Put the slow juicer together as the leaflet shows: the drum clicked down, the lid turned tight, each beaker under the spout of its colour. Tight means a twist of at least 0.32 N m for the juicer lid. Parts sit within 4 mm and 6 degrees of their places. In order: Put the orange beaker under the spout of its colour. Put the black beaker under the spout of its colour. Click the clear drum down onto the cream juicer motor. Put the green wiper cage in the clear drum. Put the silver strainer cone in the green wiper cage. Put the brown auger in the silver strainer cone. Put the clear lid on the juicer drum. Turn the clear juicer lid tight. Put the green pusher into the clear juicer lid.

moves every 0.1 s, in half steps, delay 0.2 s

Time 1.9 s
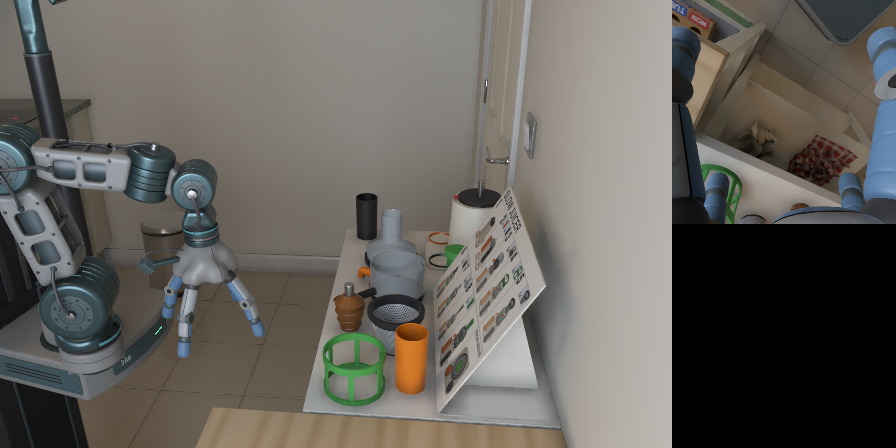C525 R445664493500600500534500594160t500407658i593500658m500593658r407500658e374584487

hold
R500494500
R500480500e500482500
R500464500e500464500
R500458500e501454501
R500466500e503460500
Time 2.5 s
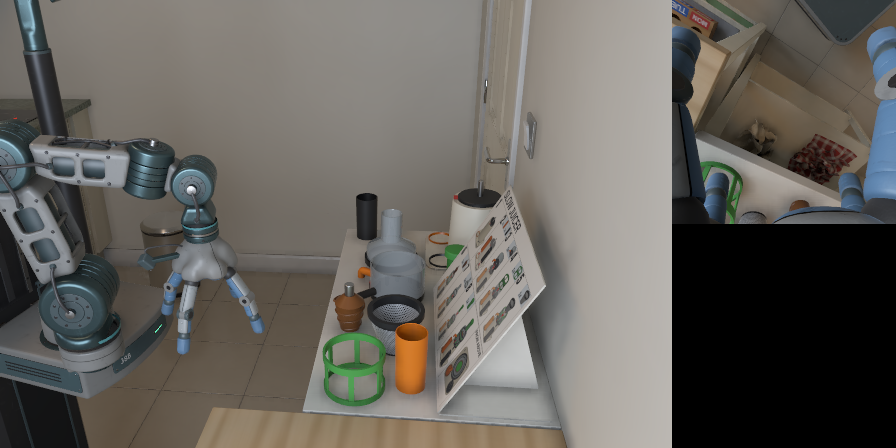C525 R445661493500600500534500594160t500407658i593500658m500593658r407500658e374583486

R500478500e501474499
hold
hold
hold
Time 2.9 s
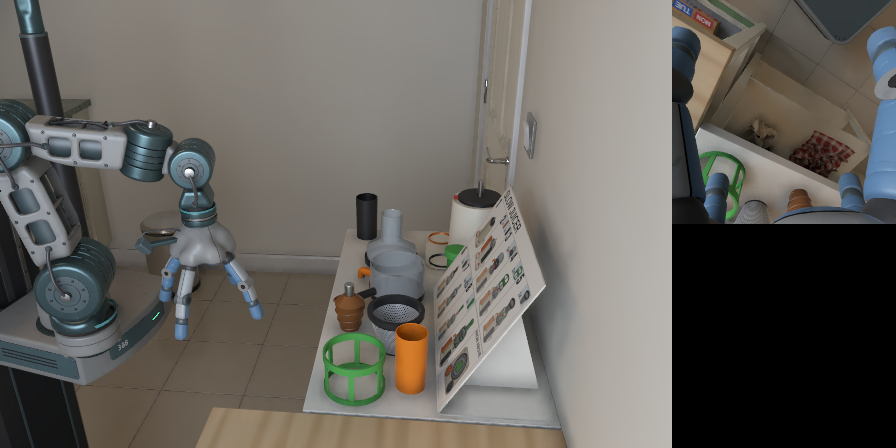C525 R444655493500600500534500594160t500407658i593500658m500593658r407500658e374574486

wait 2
B500500504
B500500511
B500500520
B500500527
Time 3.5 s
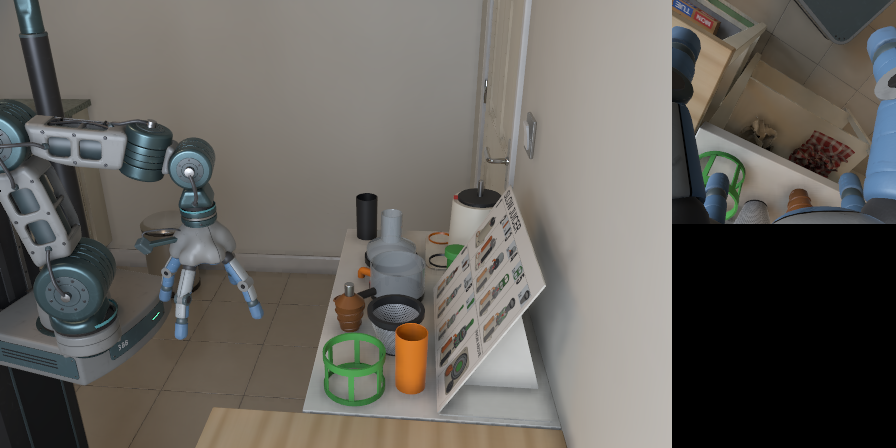C525 R445655493500600500534500594160t500407658i593500658m500593658r407500658e374574486

R501500501 B500500534
B500500541
B500500548
B500500554
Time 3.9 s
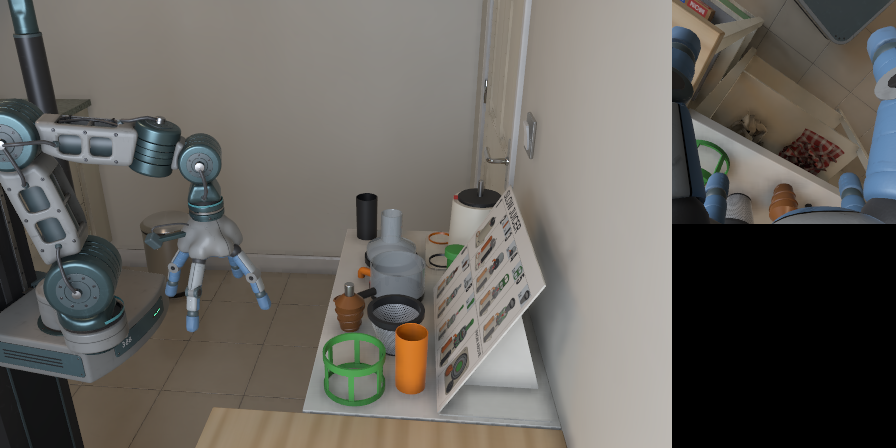C525 R447655500500600500527500596160t500407658i593500658m500593658r407500658e378574488

B500500559
B500500564
R499500501 B500500569
B500500573
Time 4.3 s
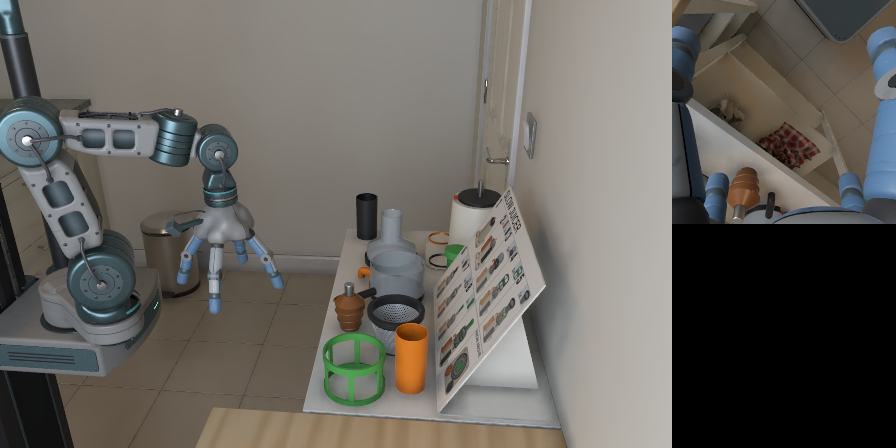C525 R451655515500600500511500599160t500407658i593500658m500593658r407500658e384574492

B500500576
B500500579
B500500581
B500500582
